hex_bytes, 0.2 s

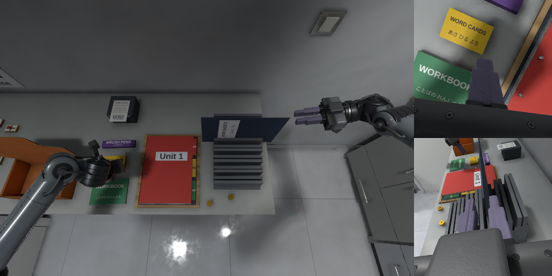R 304 560 327, -97 25 1, 0 -1 100, 19. L -353 739 211, -16 92 35, 96 7 26, 0. Base. Head 0 66. Camera 844, 0 91 41, 100 0 0

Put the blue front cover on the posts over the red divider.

80B80480E800800800CD2800800800800800800FF8800800800800800
